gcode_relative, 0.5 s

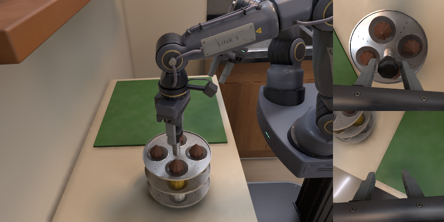R 367 10 243, 40 23 -88, 49 -87 -1, 48. L 508 266 218, 1 0 -100, 36 93 0, 44. Base. Camera 496 783 659, 5 -81 -58, -100 -2 -6

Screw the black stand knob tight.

T2 G91 G1 X-0.3 Y-0.5 Z0.1 A-0.1 B0.3 C0.0 S4.3
